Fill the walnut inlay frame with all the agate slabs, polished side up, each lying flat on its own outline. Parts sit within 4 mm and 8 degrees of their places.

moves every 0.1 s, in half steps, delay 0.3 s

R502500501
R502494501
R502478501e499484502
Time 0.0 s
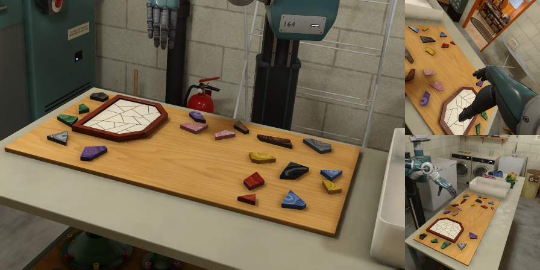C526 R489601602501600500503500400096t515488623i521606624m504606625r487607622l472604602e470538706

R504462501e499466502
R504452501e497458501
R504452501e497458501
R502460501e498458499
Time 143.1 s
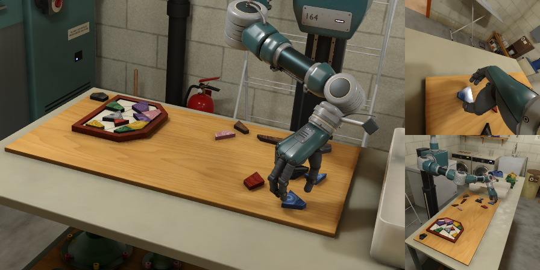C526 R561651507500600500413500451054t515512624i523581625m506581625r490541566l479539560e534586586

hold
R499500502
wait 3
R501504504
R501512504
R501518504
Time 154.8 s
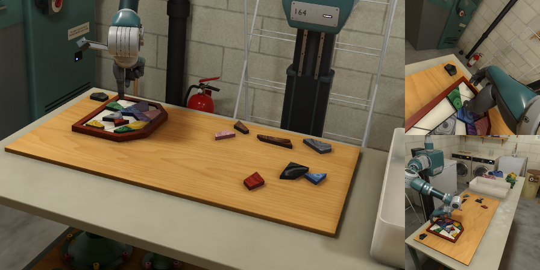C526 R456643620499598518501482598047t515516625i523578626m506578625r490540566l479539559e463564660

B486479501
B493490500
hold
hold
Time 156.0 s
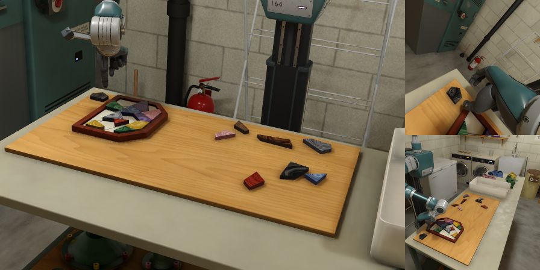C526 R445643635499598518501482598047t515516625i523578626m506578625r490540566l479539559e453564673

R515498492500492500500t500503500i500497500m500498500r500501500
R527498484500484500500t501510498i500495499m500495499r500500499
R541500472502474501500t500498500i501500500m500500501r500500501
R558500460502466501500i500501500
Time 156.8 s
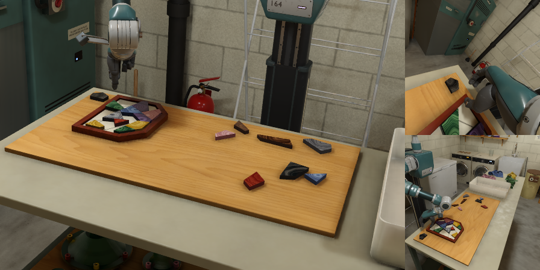C526 R455643628495598518479481596039t515521624i524574625m506575626r490540566l479539559e457564664

R611500419505428497500e569474401
R611500419503428497500e575474407
R611500419504428495500e575484420
R611500419504428495500
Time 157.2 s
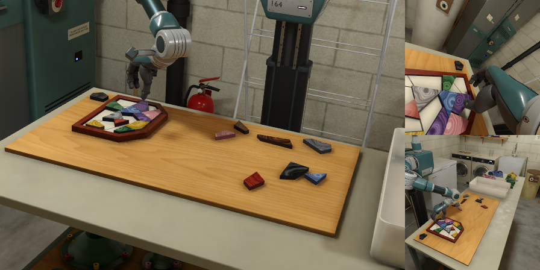C526 R476644612487598517437479575041t515519624i524575625m506575626r490540566l479539559e468561644

R612500417504428495500
R611500419504428495500
R611500419504426493500e565506456
R610500419503426492500
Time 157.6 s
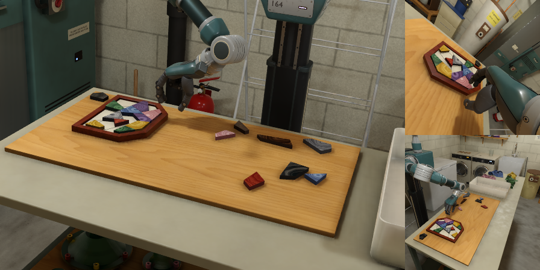C526 R499644594482598512407480531041t515519624i524575625m506575626r490540566l479539559e485559628

R610502419503428492500
R610500417503428492500
R610500417503428491500e547506480
R608500418503428491500e539514484
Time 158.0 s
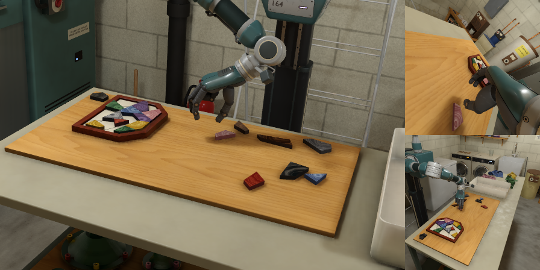C526 R522644576482598506404484478041t515519624i524575625m506575626r490540566l479539559e499559620

R608502418504428489500e534520486
R608500418504428489500e520548490
R602500422504432489500
R592502427504438489500
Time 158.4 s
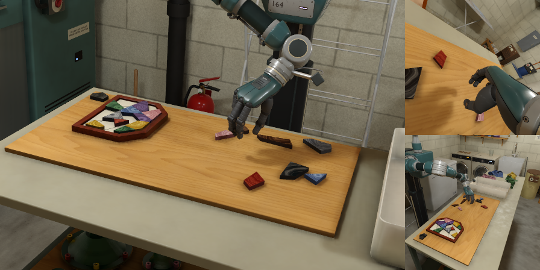C526 R545645558487599501428491431041t515519624i524575625m506575626r490540566l479539559e509561616

R579504436501446490500e514600503
R567506446501454490500e510616508
R539518460501468492500e516582508
R531516470497476495500e525536500
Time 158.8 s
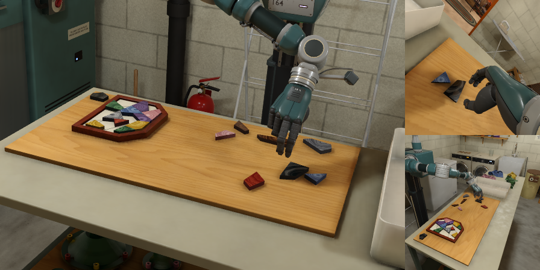C526 R567645542494600500468498405041t515519624i524575625m506575626r490540566l479539559e515574614

R520522485499486496500e519528500
R509520492501492498500e511528504
R501516498e507526504
R500510500e504522506
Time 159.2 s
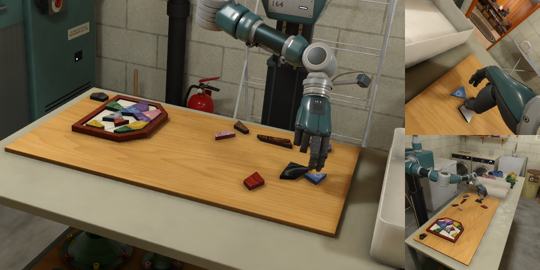C526 R577648534499600500491500400041t515519624i524575625m506575626r490540566l479539559e519585615

R499504502
hold
hold
hold
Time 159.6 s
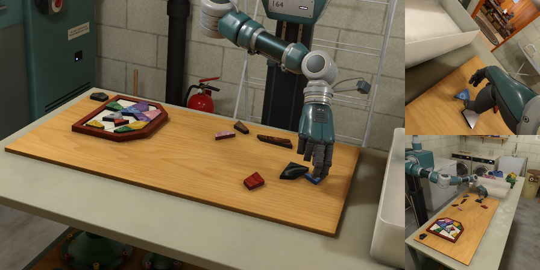C526 R577651533499600501493501400041t515519624i524575625m506575626r490540566l479539559e520589616

hold
R499500502
hold
R499500502
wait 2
R503500505
R503502505499500497500
R504508508
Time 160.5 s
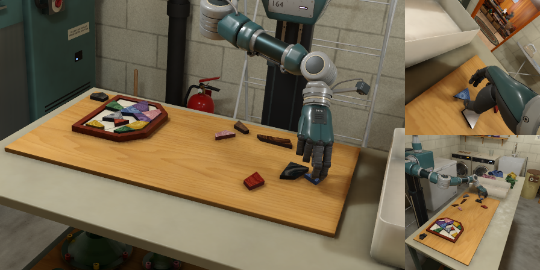C526 R577651533499600500493500400041t515519624i524575625m506575626r490540566l479539559e519589616

R504512508
R504518506
R501520503t500503500i500498500m500496499
R501516503i500499500m500498499r500500499
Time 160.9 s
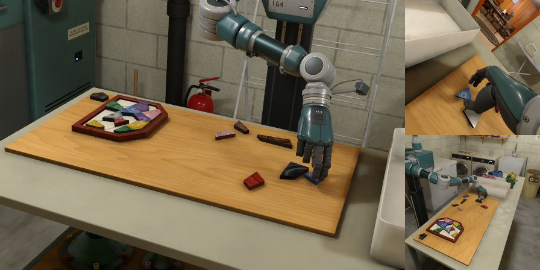C526 R578653534500600500493500400041t515519624i524575625m506575626r490540566l479539559e519590616

R502508501t500507499i500497500m500496499r500500498l500501499
R502502501t499500500i500500501m500500501r500500499l500500501
Rt500503500i500498500m500498500l501500500
Rt500500501i500498500r500500501
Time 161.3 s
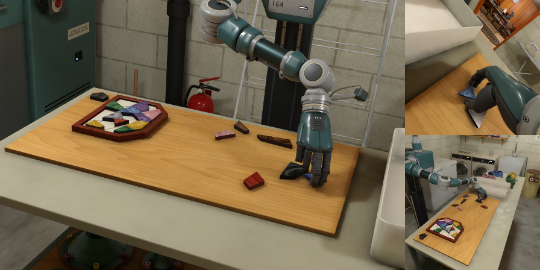C526 R578656534500600500493500400036t515522624i524573625m506572625r490540566l479539559e520592616

Rt500503501i500493500m500495500
Rt500504500i500495500
Ri500495500m500496500
Rt500504499i500498499m500499499
Rt500508498i499496499m500497499r500501498l500500498
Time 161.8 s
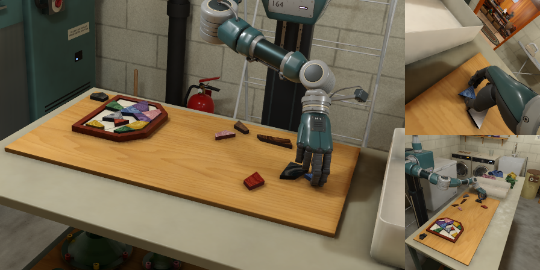C526 R578656534500600500493500400028t515525625i524568626m506568625r490540566l479539559e520592616

Rt501511497m500496498r500500497
Ri499496499l500500497
Ri499495499m500495499r500500497
Rr500500497l501501498
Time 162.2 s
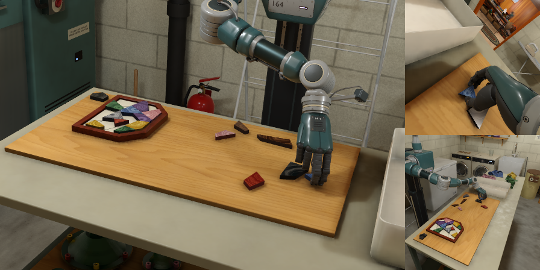C526 R578656534500600500493500400025t515527624i524567625m506568625r490540564l479539558e520592616

Rt500509498m500495498r500500497l501501498
Rr500500497l501501498
R501494503t500507499i500496499m500497499l500500498
R501486503t500506499i500497499r500501497l500500498
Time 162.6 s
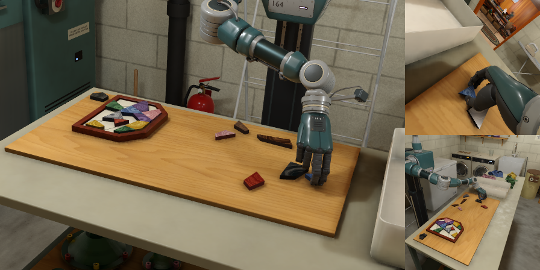C526 R578656534500600500493500400024t515528624i524567625m506567625r490540561l479540555e520592616

R499474502t500505499m500498500
R497464503m500497499r499501499l500501499
R493458508t500504499r499502500
R485460514r499501501l500501501
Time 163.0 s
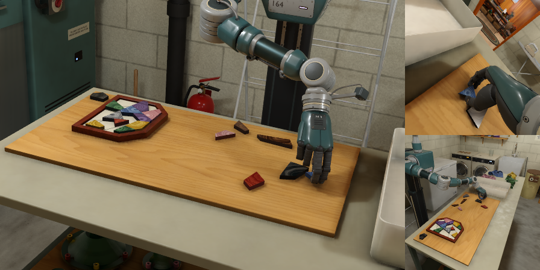C526 R578654534501600500493500400025t515528624i524566625m506568625r491541558l479540553e519591616

R468470525498500499500m500498499l500500501
R452480537i499498499r500500501
R430490552496500501500i499498500r500500501l500499501
R413496564496500501500e398506546
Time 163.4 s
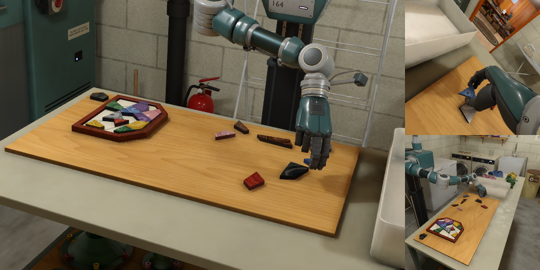C526 R574646537501600499493499400025t515527624i524566625m506567625r490542558l478541553e512587617

R401500574496500501500
R393502580496500501500
R390502583496498501500
R390502583496498501500
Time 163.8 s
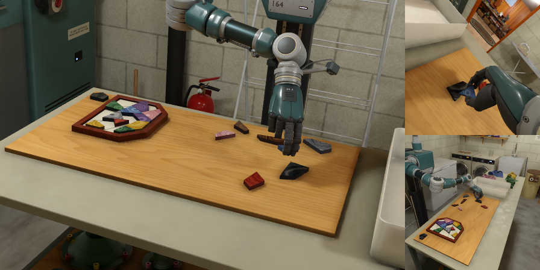C526 R557645549500600495493495400025t515527624i524567626m506568625r490542559l478540554e491587626

R390500583494500500500
R390500583494500500500
R390500581496500501500
R390500581496500501500
